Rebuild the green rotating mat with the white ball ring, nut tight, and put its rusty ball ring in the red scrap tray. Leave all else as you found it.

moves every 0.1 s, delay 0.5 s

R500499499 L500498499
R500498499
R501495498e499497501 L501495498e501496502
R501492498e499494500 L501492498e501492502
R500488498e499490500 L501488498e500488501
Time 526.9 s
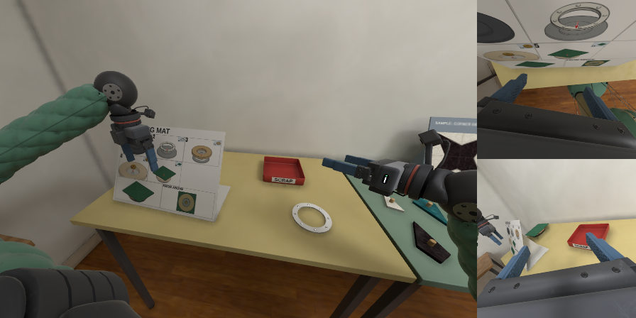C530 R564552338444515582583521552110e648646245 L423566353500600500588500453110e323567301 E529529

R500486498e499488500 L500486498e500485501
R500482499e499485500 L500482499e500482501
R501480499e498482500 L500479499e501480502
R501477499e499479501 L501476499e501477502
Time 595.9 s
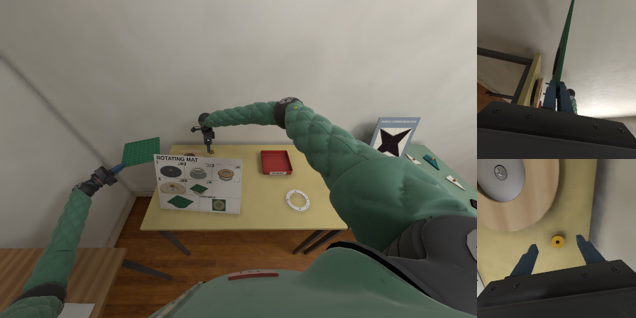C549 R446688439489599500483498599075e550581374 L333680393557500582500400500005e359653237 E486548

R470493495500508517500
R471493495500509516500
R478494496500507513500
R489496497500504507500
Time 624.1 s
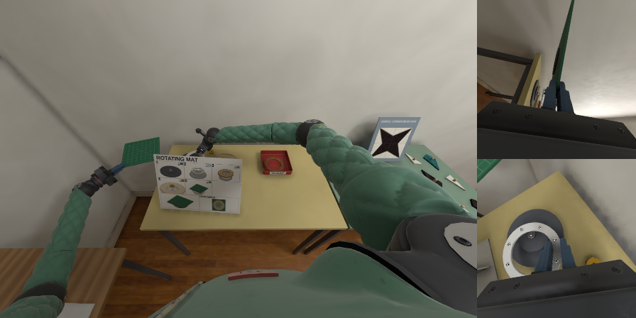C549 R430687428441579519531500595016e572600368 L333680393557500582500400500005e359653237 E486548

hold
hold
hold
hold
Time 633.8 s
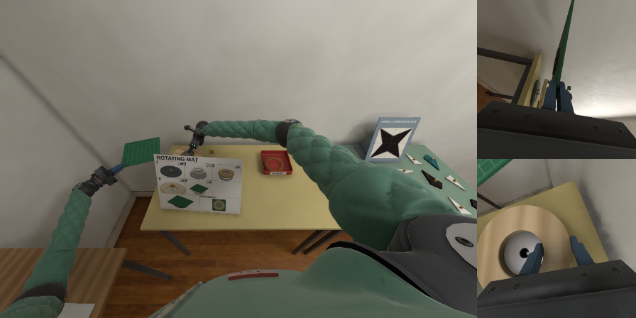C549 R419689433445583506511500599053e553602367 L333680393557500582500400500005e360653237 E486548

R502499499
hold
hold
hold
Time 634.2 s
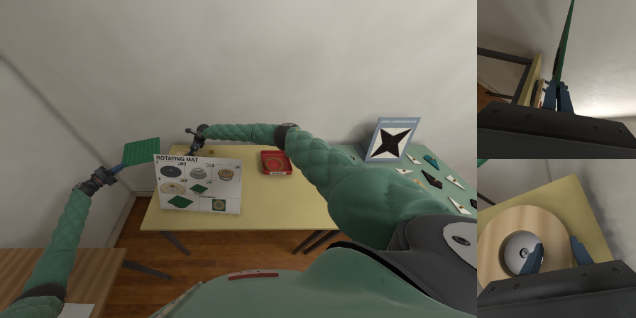C549 R419693433445583506511500599053e552603366 L333680393557500582500400500005e359653236 E486548

R501498499500500500517
hold
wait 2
R503489499
R505471499
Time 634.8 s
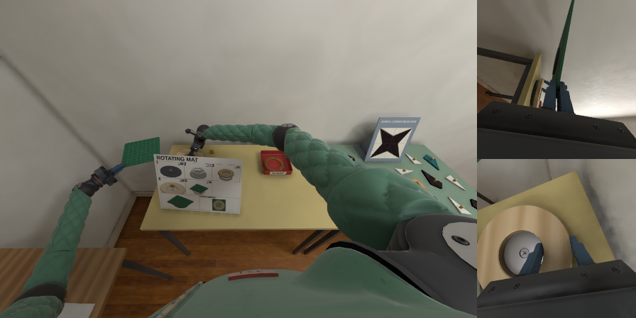C549 R419694433445584506511500599053e551604366 L333680393557500582500400500005e359653237 E486548

R511467501501498497482
R518479501501495491500
R525494503500493486500
R528501504500491484500
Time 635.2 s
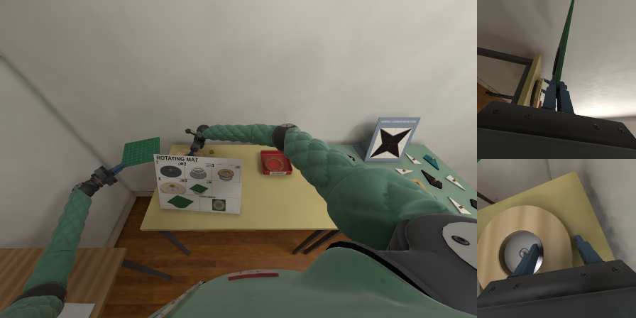C549 R419694433445584506511500599070e551604366 L333680393557500582500400500005e359653237 E486548

R531505504500491484500
R532504504501491485500
R533504505501491485500
R534504505501491484500
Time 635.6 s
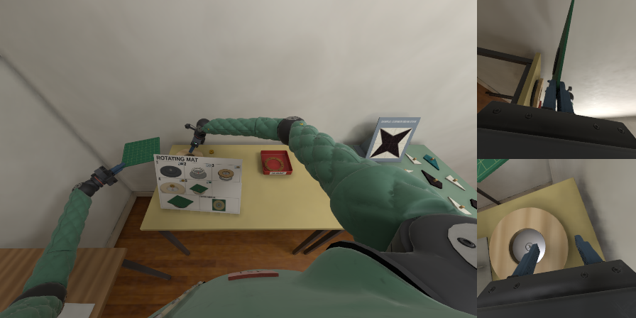C549 R423685434450587505508498600064e555596369 L333680393557500582500400500005e359653237 E486548

R533503505501491484500
R531503504500492484500
R525502504500494487500e477497499
R512499502500497493500
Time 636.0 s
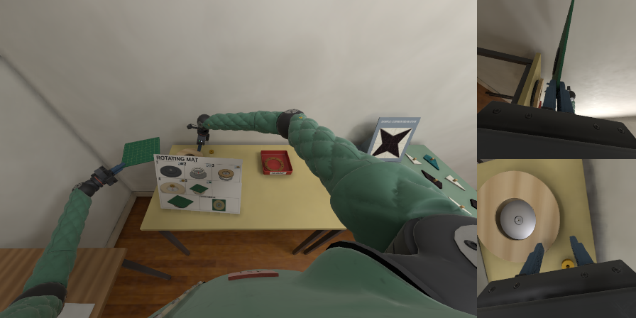C549 R436687436471596501494497600052e554590371 L333680393557500582500400500005e360653237 E486548

R504498499
hold
hold
hold
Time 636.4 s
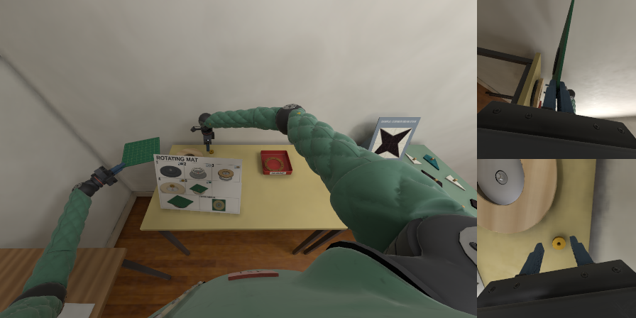C549 R449689439494600500481499598052e551586373 L333680393557500582500400500005e359653237 E486548

hold
R501511500501499500500
R502523500
R502526500
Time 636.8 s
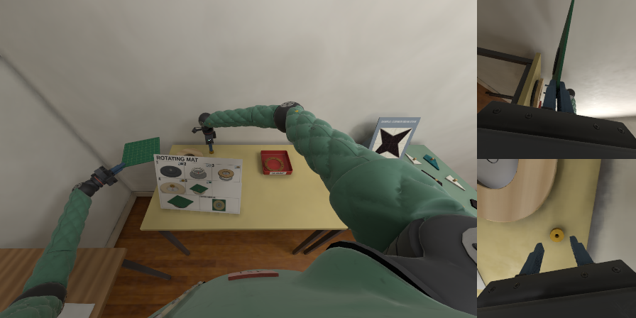C549 R452690439500600499478501598052e550584373 L333680393557500582500400500005e360653237 E486548

R502520500
R501511498
R501503499
hold
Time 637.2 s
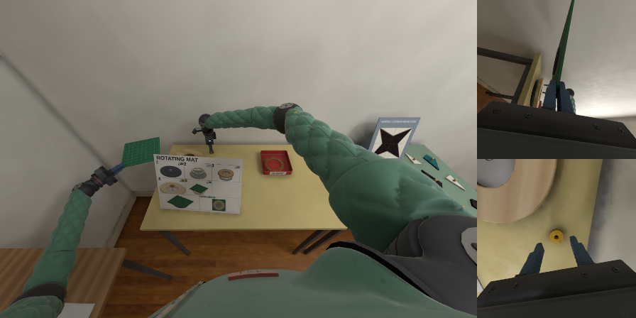C549 R452693440500600500477500597052e549585373 L333680393557500582500400500005e359653237 E486548

hold
hold
R502498499500500500460
R501498499500500500460
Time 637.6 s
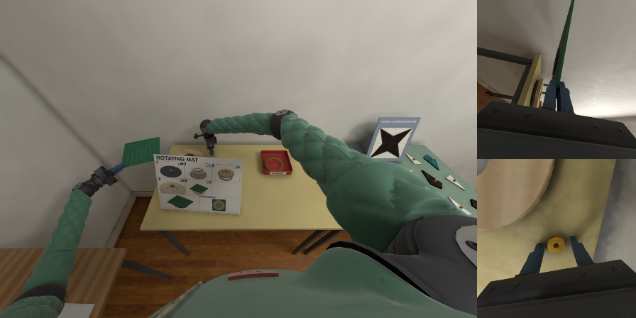C549 R452701440500600500477500597052e546591370 L333680393557500582500400500005e360653236 E486548

R501498499500500500460
R501498499500500500465
hold
hold
hold
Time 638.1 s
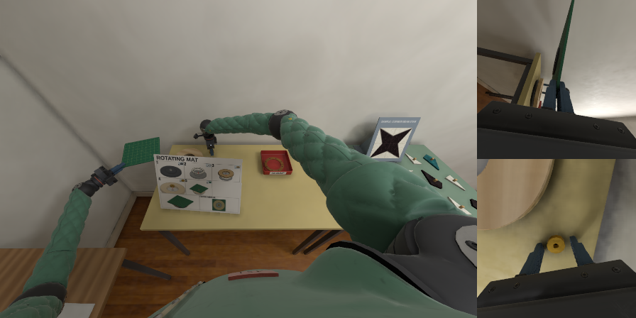C549 R453701440500600500477500597046e546591370 L333680393557500582500400500005e359653237 E486548

R502497499
R501487498
R501470498
R494462494
R481470485
R469481477
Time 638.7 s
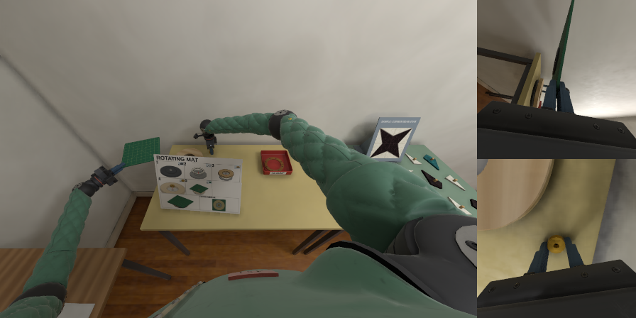C549 R452701440500600500477500597032e546591370 L333680393557500582500400500005e359653237 E486548

R462492473
R458498470
R459500470
R460500470
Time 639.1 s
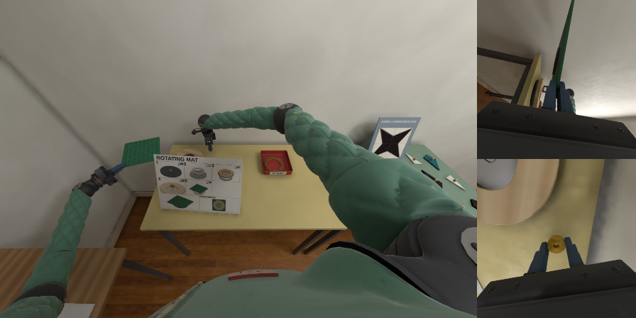C549 R450690438500600500477500597032e549586372 L333680393557500582500400500005e359653236 E486548

R462499471
R470499477
R485498488
R497498496500500501500
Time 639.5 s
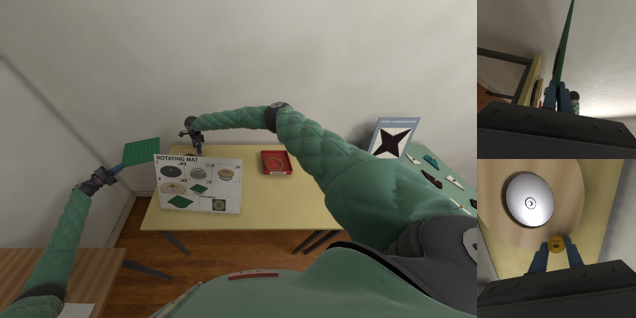C549 R433688426501600500477500597032e540584372 L333680393557500582500400500005e360653237 E486548

hold
hold
hold
R502505499
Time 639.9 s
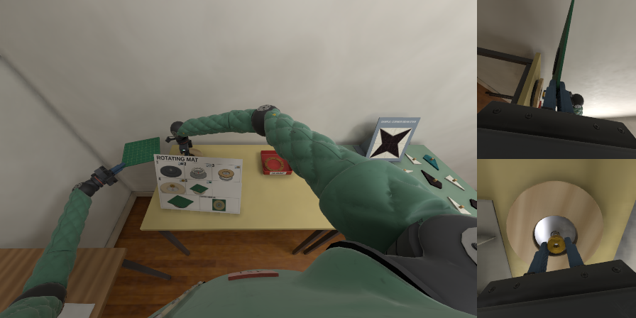C549 R419688416501600500477500597032e528586369 L334680393557500582500400500005e360653237 E486548

R502511500
R502510500
R502504499
R502502498
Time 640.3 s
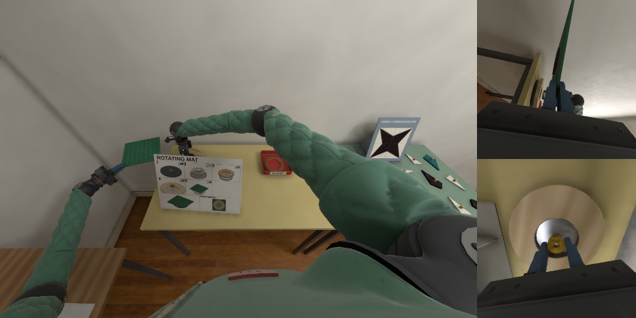C549 R418688416500600500477500597032e528586369 L333680393557500582500400500005e360653237 E486548

R502502499500504500500
R501500499500521500500
R501498499500540500500
R501498499500549500500e488505494
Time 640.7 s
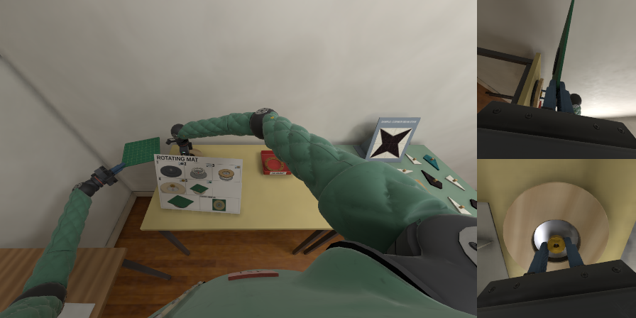C549 R419693416500600500477500597032e527588368 L333680393557500582500400500005e360653237 E486548

R501498499500551500500
R501498499500550500500
R501498500500552500500
R501498500500551500500
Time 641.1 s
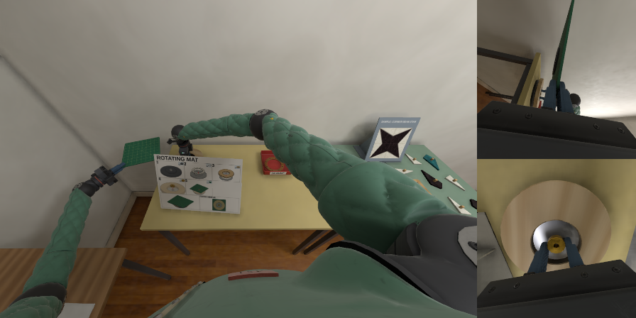C549 R419694416500600500508500600032e527589368 L333680393557500582500400500005e360653237 E486548

R502498500500551500500
R502498500500552500500
R502498500500551500500
R502498500500551500500
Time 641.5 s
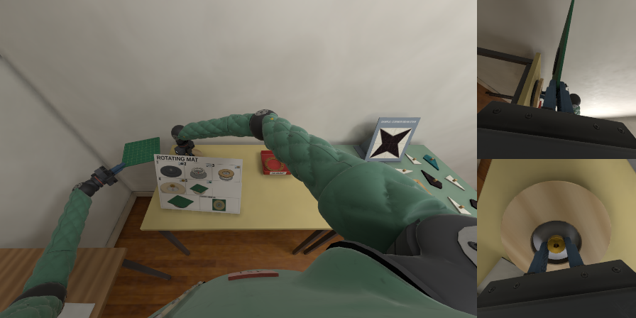C549 R419694416500600500568500574032e527589368 L333680393557500582500400500005e360653237 E486548

R502498501500552500500
R503498500500551500500
R503497500500551500500
R503496500500552500500
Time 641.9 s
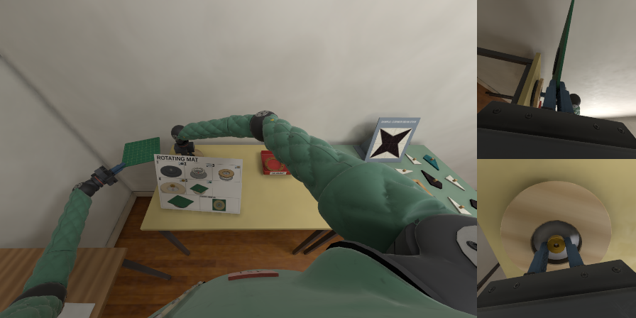C549 R419694416500600500600500507032e528590367 L333680393557500582500400500005e360653237 E486548

R502496500500552500500
R502495500500550500500
R502495499500547500500e486503496
R502494499500530500500e487502496
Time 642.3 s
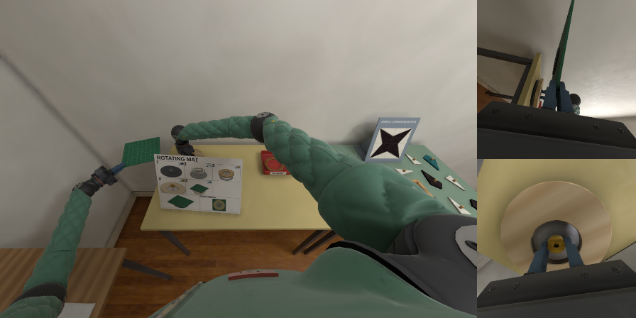C549 R419694416500600500577500436032e528592367 L334680393557500582500400500005e360653237 E486548

R501494499500511500500
R501495499500503500500
hold
hold
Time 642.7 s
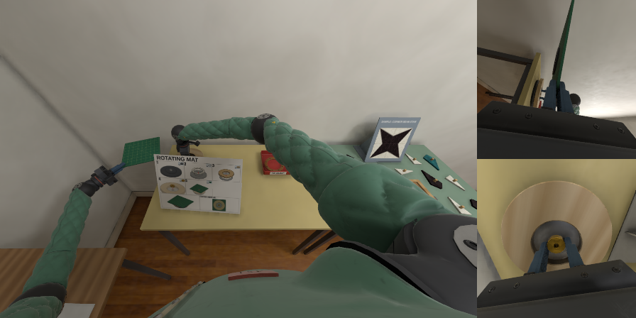C549 R419694416500600500512500401032e529593366 L334680393557500582500400500005e360653236 E486548

R501495499500500500511
hold
hold
hold
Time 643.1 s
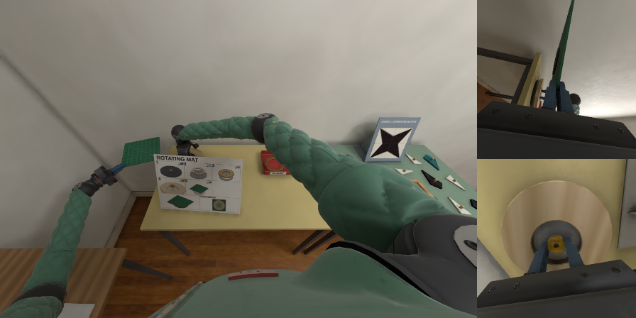C549 R419694416500600500493500400032e529593366 L334680393557500582500400500005e360653236 E486548

R502499499500496500500
R502500499500477500500
R502499499500457500500
R501498499500447500500
R501498499501446500500
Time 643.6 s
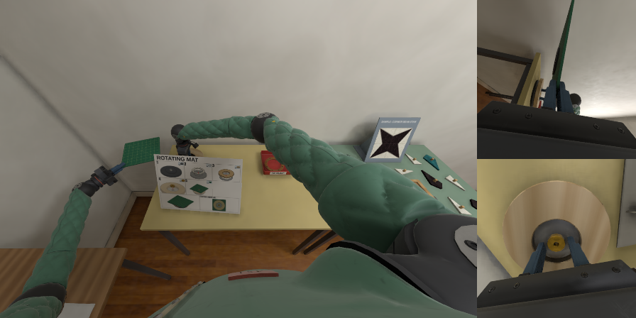C549 R419693416500600500493500400043e529592367 L333680393557500582500400500005e360653236 E486548

R501498499501445500500
R502498499500444500500
R501498499500445500500
R501498499500444500500
